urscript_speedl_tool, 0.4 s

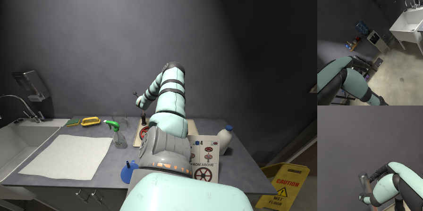R -135 426 727, -60 53 60, 70 0 71, 16, tips 12 20 104, 13 60 105, 5 37 54. L -429 41 -458, 0 100 0, 99 0 -17, 81, tips 13 10 103, 18 -89 104, 3 -90 105. Base. Head -80 33. Camera 699, 0 55 83, 100 0 0

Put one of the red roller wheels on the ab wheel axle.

speedl(in_tool([0.000, 0.000, 0.000, 0.00, 0.00, 0.00]), a=5) # right
rq_move(176) # right
set_thumb([0.000, 0.000, 0.000]) # right
set_index([0.000, 0.000, 0.000]) # right
set_middle([0.000, 0.001, 0.009]) # right
speedl(in_tool([0.000, 0.000, 0.000, 0.00, 0.00, 0.00]), a=5) # left
rq_move(0) # left
set_thumb([0.000, 0.000, 0.000]) # left
set_index([0.000, 0.000, 0.000]) # left
set_middle([0.000, 0.000, 0.000]) # left
set_base([0.000, 0.000, 0.000])
set_head([0.00, 0.00])
